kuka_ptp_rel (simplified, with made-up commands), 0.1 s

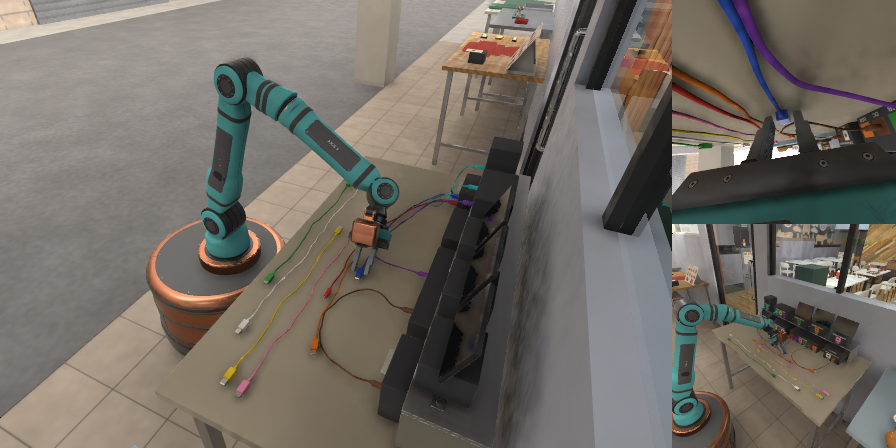R joints 17 13 108 -53 65 109, 673 -363 17, -13 -72 -68, 98 -17 0, 27. Camera 773 -1183 783, -17 79 -60, 98 22 1

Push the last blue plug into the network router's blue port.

PTP_REL {A1 -0.03, A2 0.02, A3 -0.02, A4 0.03, A5 0.06, A6 -0.05}
GRIP(0.1)
